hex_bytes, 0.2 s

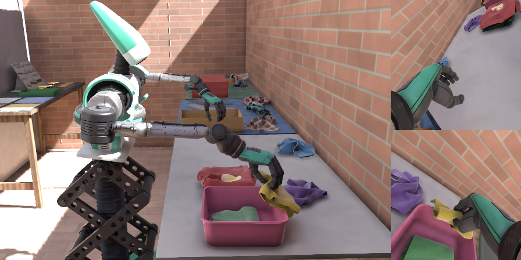R 210 461 1062, 29 96 -4, 95 -29 -9, 7, tips 8 41 122, 20 61 126, 3 64 128, -13 57 123, -27 54 109. L 85 460 1870, 10 99 -10, -74 14 66, 40, tips 15 -19 124, 21 -75 125, 4 -74 125, -13 -74 122, -28 -77 109. Base. Camera 600, -1 27 96, 100 2 0

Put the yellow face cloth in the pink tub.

7F57418137A1803801FFF8008008008008008008008008008007F37FF800800800800800800800800800948800800800800800800800800800800800800800800800800800800
